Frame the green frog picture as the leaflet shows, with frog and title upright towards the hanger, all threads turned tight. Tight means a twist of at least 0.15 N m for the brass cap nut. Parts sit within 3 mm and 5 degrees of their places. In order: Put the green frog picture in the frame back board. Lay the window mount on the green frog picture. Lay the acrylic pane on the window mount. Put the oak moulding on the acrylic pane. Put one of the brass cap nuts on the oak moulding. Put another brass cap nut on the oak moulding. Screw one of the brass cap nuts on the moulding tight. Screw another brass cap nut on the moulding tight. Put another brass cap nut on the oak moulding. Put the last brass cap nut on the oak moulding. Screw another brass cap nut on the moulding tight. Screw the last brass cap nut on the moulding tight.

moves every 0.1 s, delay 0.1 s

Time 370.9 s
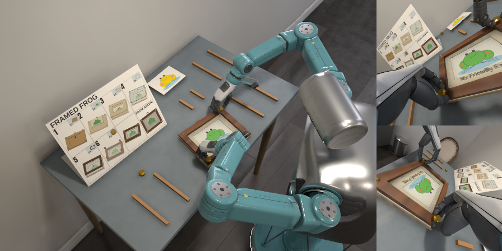C553 R535797494500600500412500453016t513532623i524561624m506565625e620735537 L519797430501600500585499447016t518468624i523437625m506437624e519724349

R500499500500520500500 L501499500500520500500
R500498500499515500500t505520493i498493498m500488495 L501498500500515500500t498478492i499512496
R500498500499510500500t506522492i498492498m500487495 L500498500500510500500
R500498500500507500500 L500499501500507500500t496479492
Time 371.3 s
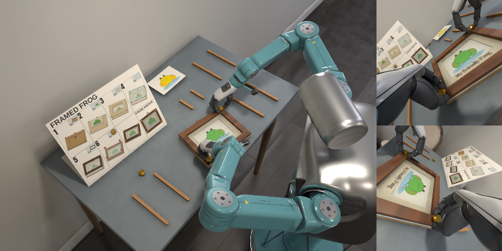C553 R535797494499600500403499476015t512532623i524561624m506564625e620735537 L519797430501600499569499428015t519468624i523437625m506437624e519724344

R500500500500499500500t508522492 L501500500500499500500
hold
Lt495479492
hold
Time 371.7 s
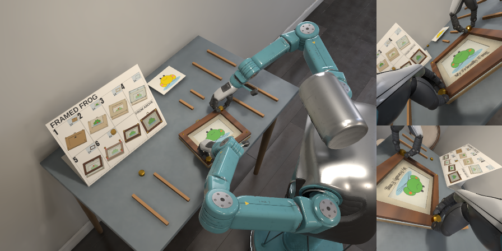C553 R535797494499600499403499477015t512532624i524560625m506563625e620735537 L519797430501600499569499427015t518468624i523437625m506437624e519724344

hold
R500499500500509500500t508523491m500488495
R500499499500517500500
R500500499500520500500
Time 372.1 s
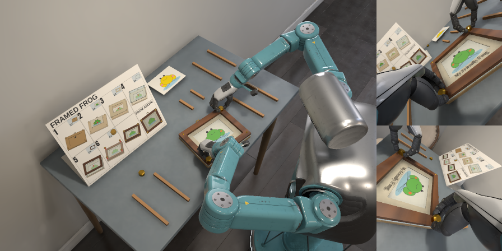C553 R535797494499600499401499485015t512532623i524560625m506564625e620735537 L520797430501600499569499427015t517467624i523437625m506437624e519724345

R500500500500520500500
R500499500500521500500
R500500500500520500500t510523491i498492497m499487494 Lt495479492
R500500500500515500500 L500499499
